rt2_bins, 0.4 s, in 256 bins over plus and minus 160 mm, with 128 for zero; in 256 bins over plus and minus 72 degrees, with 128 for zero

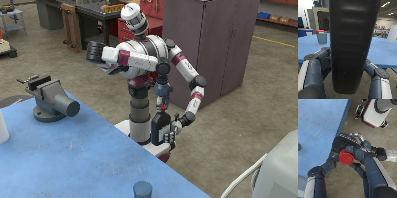R 479 -241 1163, 0 1 -100, -48 88 1, 32, tips 0 -28 144, 23 5 146, 0 22 146, -23 7 147. L 481 -234 976, 0 -100 0, -100 0 0, 50, tips 0 34 145, 23 -34 146, 0 -34 146, -23 -34 146. Camera 1288 -1098 1902, -63 59 -51, 68 73 1

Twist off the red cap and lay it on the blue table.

0 128 128 128 128 128 171 220 128 128 128 128 129 129 128 128 128 128 128 127 128 128 128 128 128 128 184 128 128 128 128 128 128 128 128 128 128 128 128
